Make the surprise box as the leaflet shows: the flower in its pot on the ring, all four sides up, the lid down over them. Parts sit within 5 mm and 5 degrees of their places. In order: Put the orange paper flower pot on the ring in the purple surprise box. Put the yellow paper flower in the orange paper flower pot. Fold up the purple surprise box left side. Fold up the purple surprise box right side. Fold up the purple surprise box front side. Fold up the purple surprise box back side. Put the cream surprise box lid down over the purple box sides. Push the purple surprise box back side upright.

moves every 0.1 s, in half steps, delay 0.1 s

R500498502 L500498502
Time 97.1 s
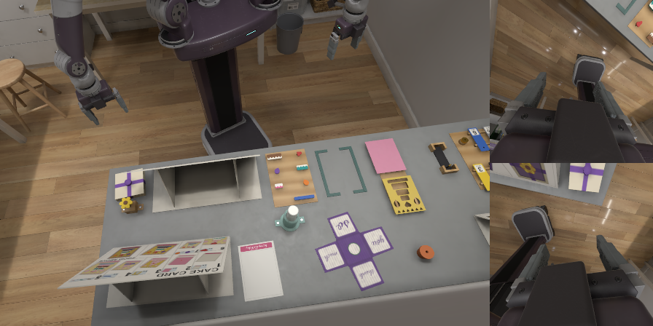C562 R372691402500600501411500453094e399579435 L577680453500600499412500453094e542573487

R510494503500502500500
R524488501500504500500
R548480501500506500500
R571472502500510500500
R587464503500510500500
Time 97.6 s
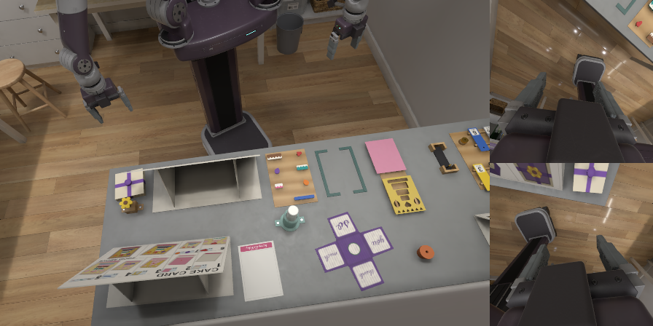C562 R381688402499600501409500458094e406576437 L577679453500600499412500453094e542573487

R597460502500510498500
R601460501500510498500
R601460503500508498500
R593462502500504498500
R581466503500504498500
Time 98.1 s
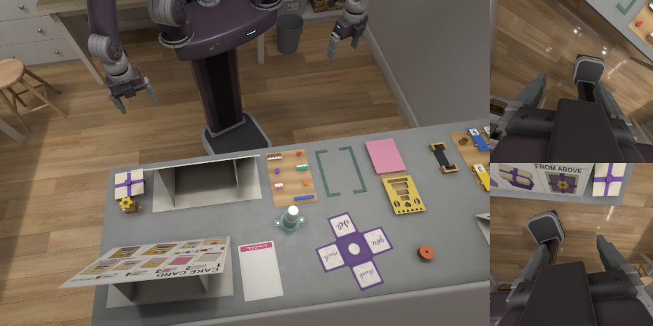C562 R406678402498600500406499465094e420568445 L577680453500600499412500453094e542573487

R565474503
R546480501
R528488501
hold
hold
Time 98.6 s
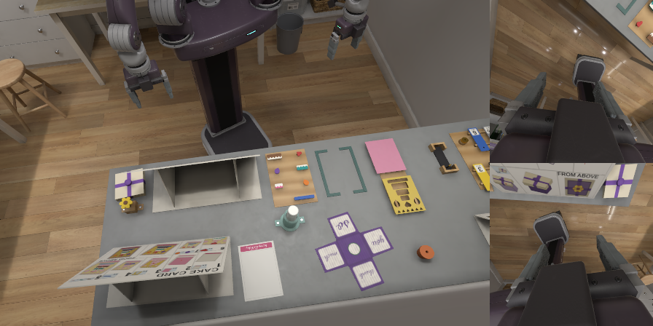C562 R416674402499600500406499466094e425566449 L577680453500600499412500453094e542573487

hold
hold
hold
R498496504
hold
hold
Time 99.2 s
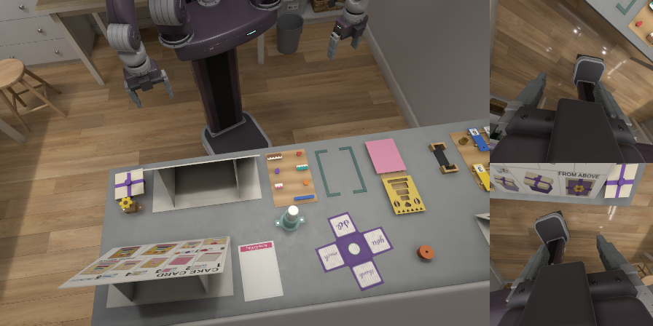C562 R416674402499600500406499466094e425566450 L577680453500600499412500453094e542573487

hold
hold
B505502498
B513506494
B521510489
B529513485
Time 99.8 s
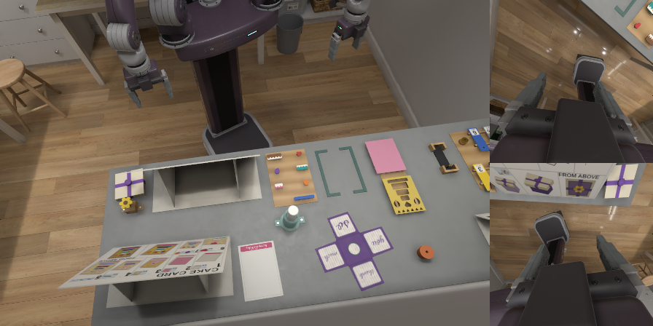C562 R418673401500600500406500467094e428566447 L580679449501600499411500455094e546573482

B538516482
B545520478
B551522475
B556524473
B561526471
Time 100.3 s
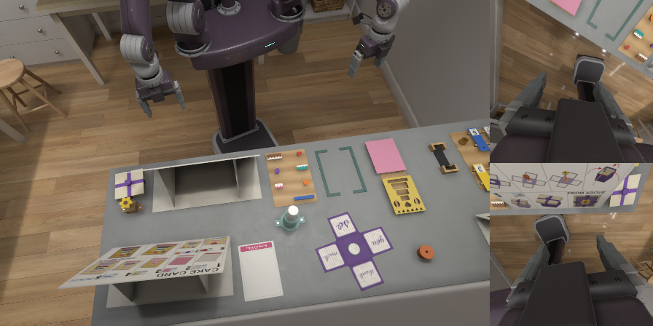C562 R430673388499600500403499475094e443566433 L595679423500600499408500462094e564573459

B564528469
B566528467
B567529467
B567529467
B565528469
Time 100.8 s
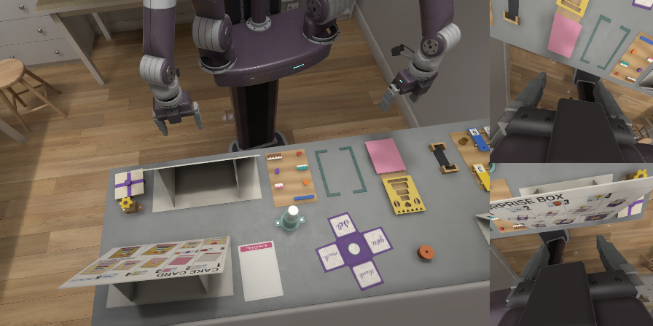C562 R445674368499600501401499486094e463566412 L613680383500600499404500473094e586573424

B563526470
L497498503 B558525472
B553523474
B548521476
B540518480
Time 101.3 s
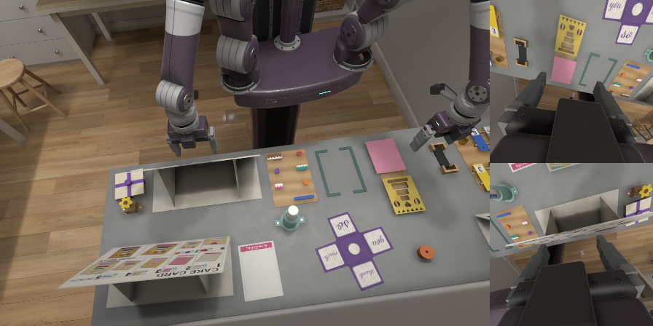C562 R456674349499600501400499496094e478566392 L625680348500600499402500483094e601573391

B533515484
B525511488
B517507492
B508503496
hold
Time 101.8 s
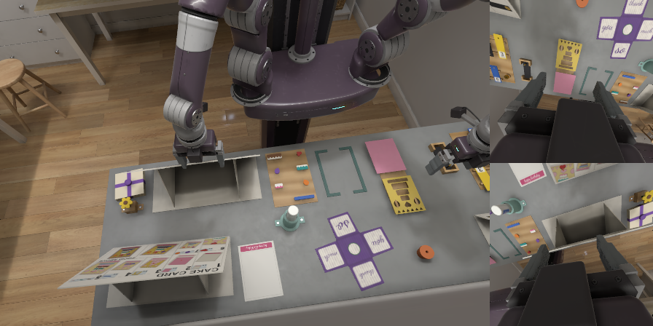C562 R460674342499600501400499500094e484566384 L628680333500600500401500487094e607573378

hold
hold
hold
hold
R500502500 L500502500
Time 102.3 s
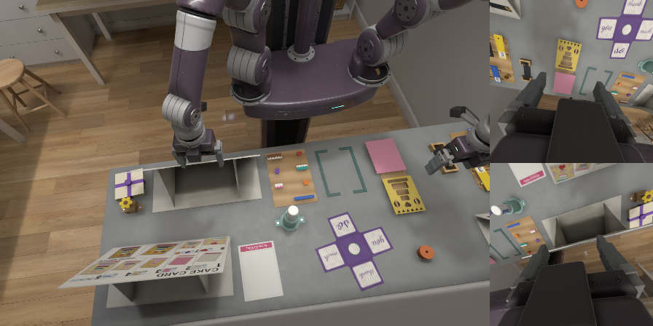C562 R459674342499600501400499500094e484566383 L628680334500600499401500487094e607573378

R499514503e500514500 L499514503e500514500
R500530504e501532502 L500528504e500532500
R500538504e502542504 L500538504e499542503
R501534502e502538504 L501536502e499538503
R501524502e501528502 L501526502e498528501
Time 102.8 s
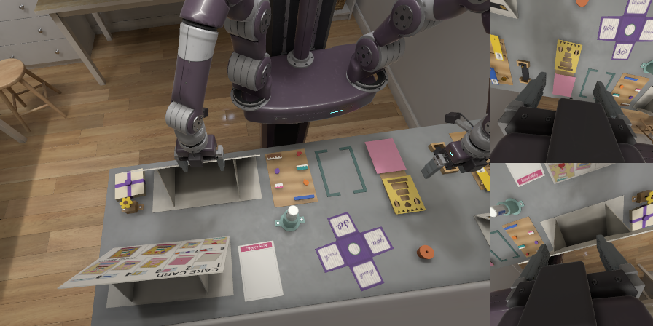C562 R459681342499600501400499500094e484574383 L628687334500600499401500487094e607580378

hold
hold
hold
R499500503 L499498503
hold
R507500501
